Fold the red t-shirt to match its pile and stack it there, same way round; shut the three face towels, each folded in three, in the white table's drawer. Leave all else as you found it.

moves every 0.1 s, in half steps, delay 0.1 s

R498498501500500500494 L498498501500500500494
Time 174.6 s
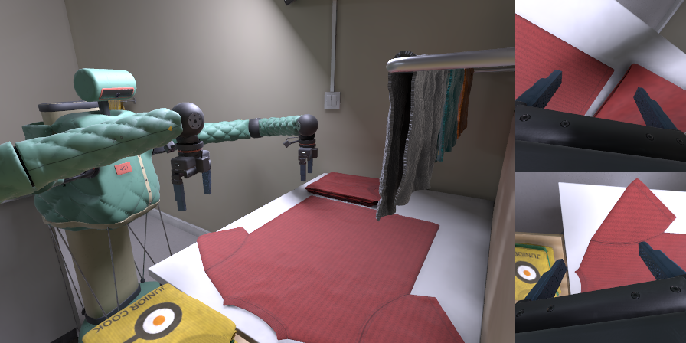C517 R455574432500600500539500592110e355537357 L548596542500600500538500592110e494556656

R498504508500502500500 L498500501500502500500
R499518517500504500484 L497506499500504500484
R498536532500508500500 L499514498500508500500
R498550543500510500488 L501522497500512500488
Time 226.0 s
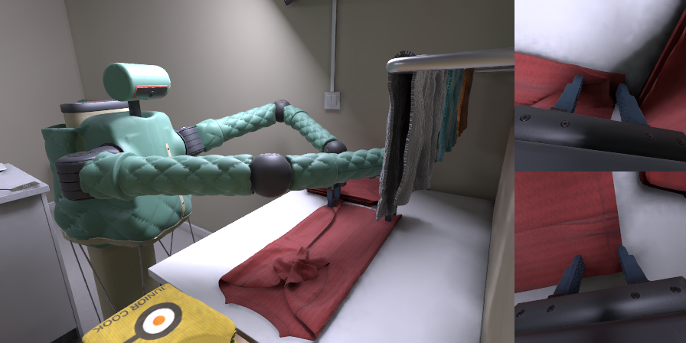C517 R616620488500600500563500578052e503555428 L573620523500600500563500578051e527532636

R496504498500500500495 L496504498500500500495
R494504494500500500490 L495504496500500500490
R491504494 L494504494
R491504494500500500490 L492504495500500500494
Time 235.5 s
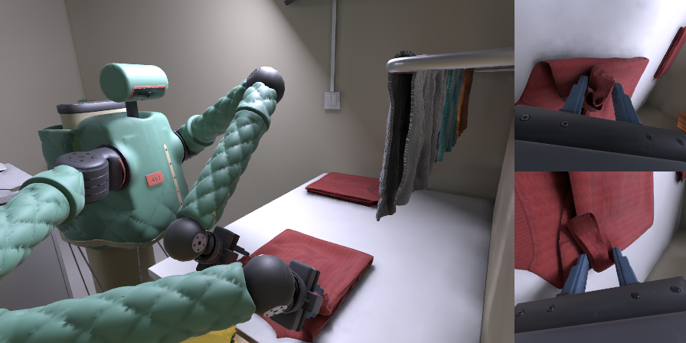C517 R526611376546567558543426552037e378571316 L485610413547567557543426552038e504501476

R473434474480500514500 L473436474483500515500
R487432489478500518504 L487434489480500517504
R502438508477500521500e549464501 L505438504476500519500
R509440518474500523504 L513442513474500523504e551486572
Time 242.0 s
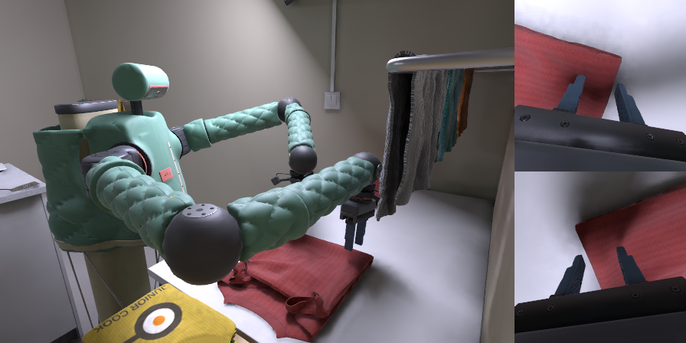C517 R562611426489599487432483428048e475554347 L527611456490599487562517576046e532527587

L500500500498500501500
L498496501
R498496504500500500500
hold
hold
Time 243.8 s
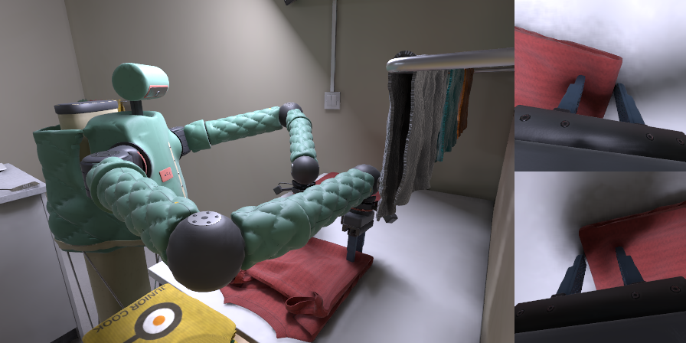C517 R563619426489598487437482424047e476558348 L528619456489598486562518576046e533534586

R498506501 L498506501
hold
hold
R497502499500500500495 L496502500500500500496
R495502499500500500491 L495502499500500500491
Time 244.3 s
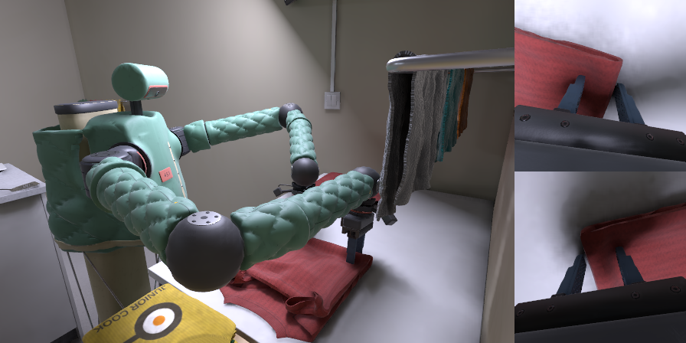C517 R563620426489598487437483424046e476558348 L528620456489598487562517576046e533534585

R493500497 L493502497
R493500497498500501491 L496500498500500500494
R495500496 L495500499
R496500498500500500495 L495502499500500500495
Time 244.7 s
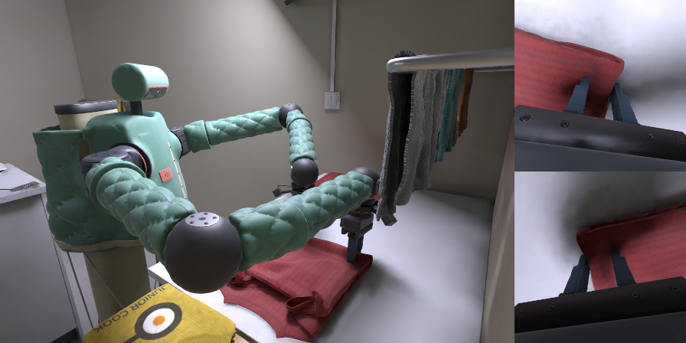C517 R562620425489598486438482424033e475558347 L527620455489599487562517576033e534534585

R495500499 L495502499
R495500499500500500495 L495502499500500500495
R493500497 L495502499
R495500496500500500495 L495502499499500498494
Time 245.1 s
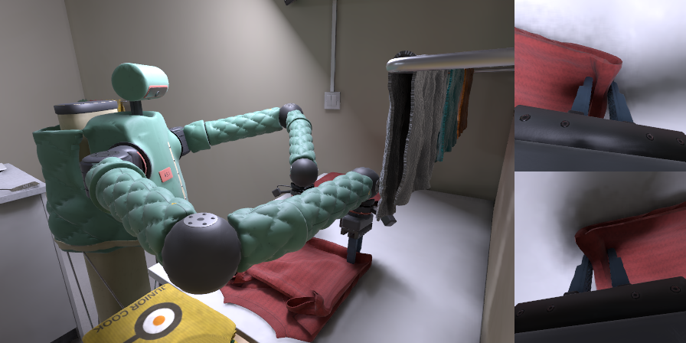C517 R561620424489598486438482424024e474558347 L527620454489598487562518576024e534534584

R495500496 L495500499e501504490
R493500497500500500490 L495502499500500500490
R492500495500500500490 L493502497500500500490
R494502494500500500493 L493502497500500500493
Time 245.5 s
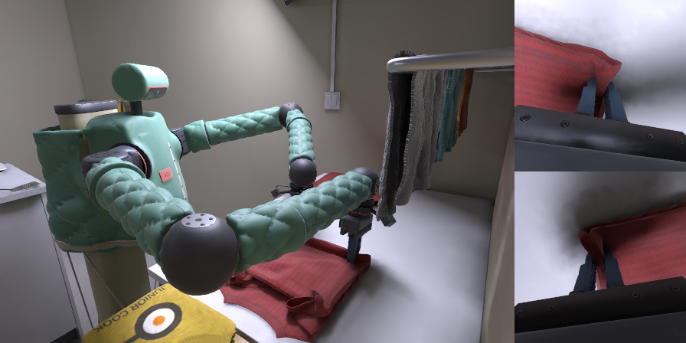C517 R561620424489598486438482424014e474558346 L526620453489598486563518576014e533533583

R496502498500500500493 L495502499500500500493
R497504499500500500495 L498504501500500500495
R497504499500500500495 L498504501500500500495
R497504499500500500495 L498504501502500499495
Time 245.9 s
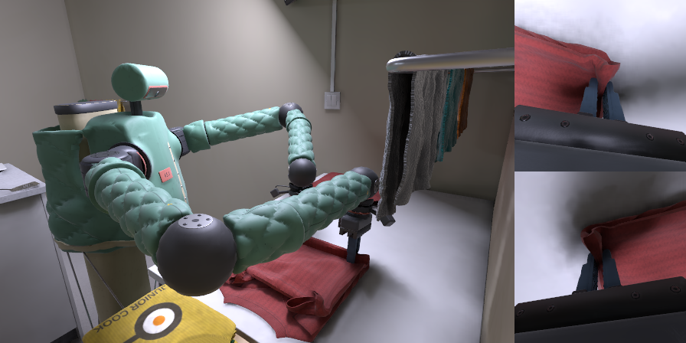C517 R560619423489598486438482424010e473558346 L525619453489598486562518576010e534533583

hold
hold
R498494501502500499500 L496494505502500499500
R495482503503500498500 L494482506503500498500
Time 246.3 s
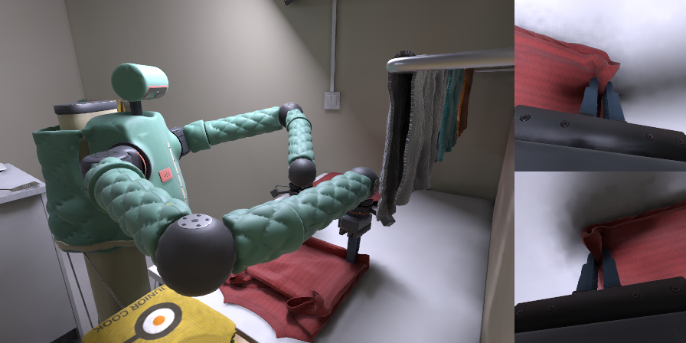C517 R560619423489598486438482424009e473558346 L525619453489598486563517576009e534533582

R491466505506500494500 L491466508506500494500
R489452509508500493500 L486452508508500493500
R486446511508500493500e491486494 L483446510508500493500e492458486
R483448515508500493500e492482495 L483448515508500493500
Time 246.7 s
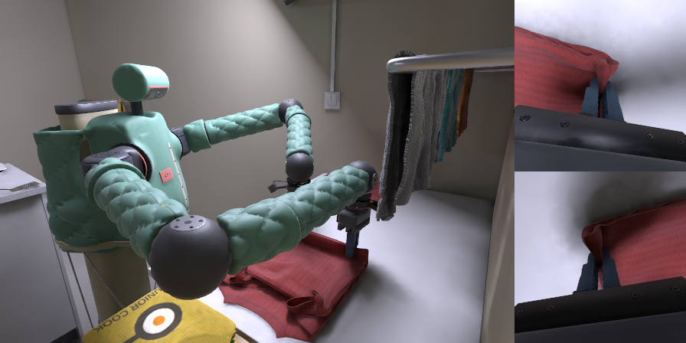C517 R559614424492599490437488423009e470557344 L524614453492599490563513577008e533528582

R483450518506500494500e496490498 L484452517508500493500
R484454519505500497500e500496500 L484454519507500496500
R483456522505500497500e500494500 L483454522505500497500
R481458526505500497500e500494500 L479458527505500497500
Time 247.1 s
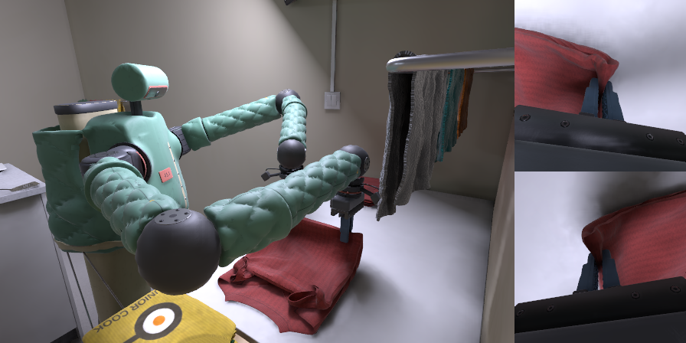C517 R556603427496600495437494423009e468552341 L521602457497600496563505577008e529516582

R476456531504500495500e500494500 L476458531505500497500
R476456531504500495500e505494504 L476458531504500495500
R479468527503500498500e504496502 L480468529
R485478521503500498500 L485478521503500498500
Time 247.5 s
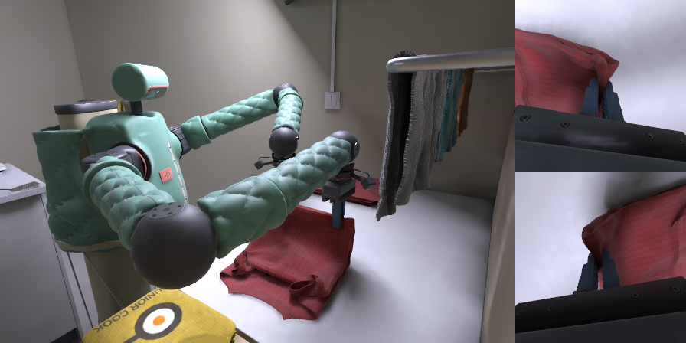C517 R552595432499600498437498423009e467550341 L517595462499600498563502577008e527511585

R491488512 L491490512
L496494505
hold
R499496503
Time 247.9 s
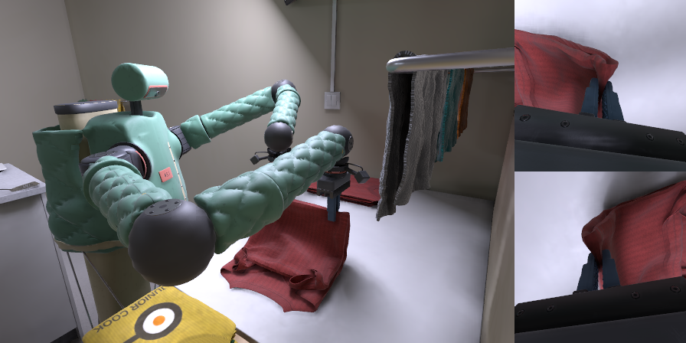C517 R550593435500600500437500423009e466550341 L515593465500600500563500577008e526508587

hold
R498492504 L497494502
R498484501e508492505 L498486501e504500495
R498476501e508482505 L498476501e504488495
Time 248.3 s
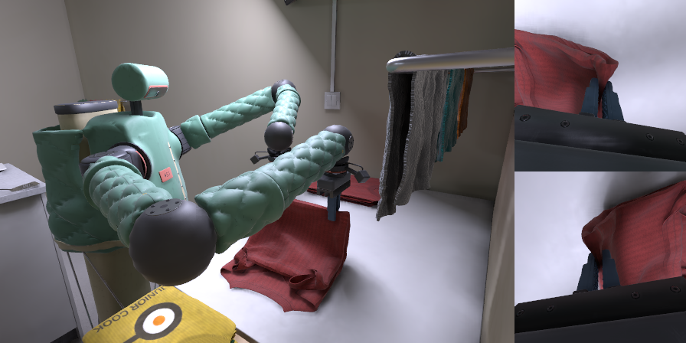C517 R550592435500600500437500423009e467549341 L515592465500600500563500577008e526508587

R499466503e508474505 L499466503e505478497
R498460504e508470505 L498460504e505474497
R498450504e508464505 L498452504e505468497
R497444502e508460505 L497446502e504464495
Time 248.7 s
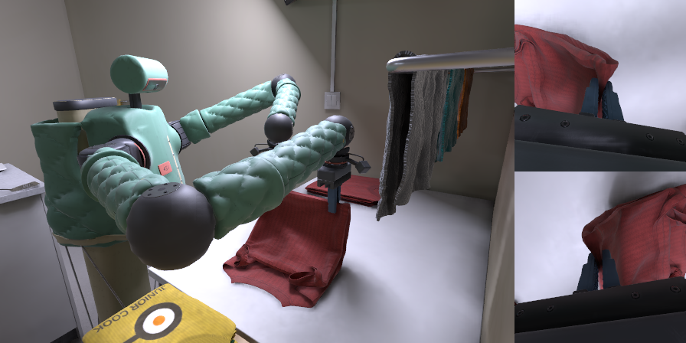C517 R550585435500600500437500423009e467543341 L515585465500600500563500577008e526502587

R498444501e508458505 L498444501e504462495
R498448501e508458505 L498446501e504462495
R499450503e508458505 L498450501e504464495
R499454503e508462505 L499456503e504468495
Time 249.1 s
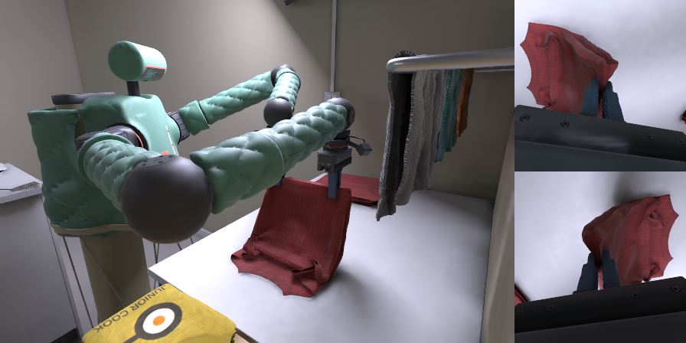C517 R550573435500600500437500423009e467531341 L515573464500600500563500577008e526490587

R498454501e508464505 L498456504e504470495
R497458502e507466503 L498458504e504470495
R497454502e508464505 L497454502e504468495
R498456504e508466505 L497456502e504470495
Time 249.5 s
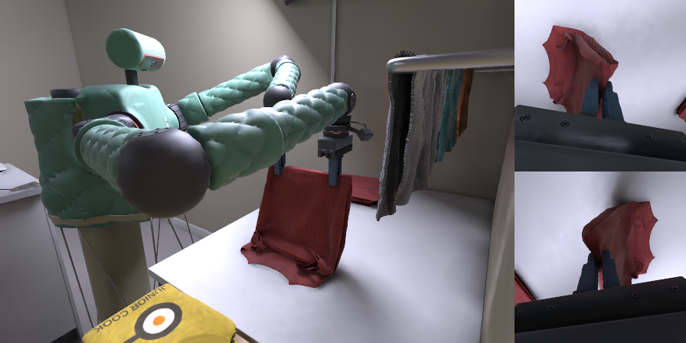C517 R550566435500600500437500423009e467524341 L515566465500600500563500577008e526483587

R499458503e508466505 L498458501e506472494
R499458503e508466505 L499460503e506472494
R498456501e508464505 L499456503e506470494
R497450502e508462505 L497452502e504466495
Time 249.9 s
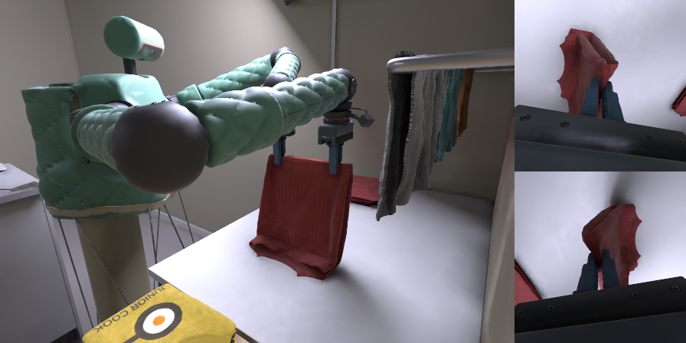C517 R550557435500600500437500423009e467516341 L515557465500600500563500577008e526475587

R497454502e508464505 L497454502e504468495
R498454504e508464505 L497456502e504468495
R498458504e509466506 L498458504e506472494
R499456503e509464506 L498456504e506470494
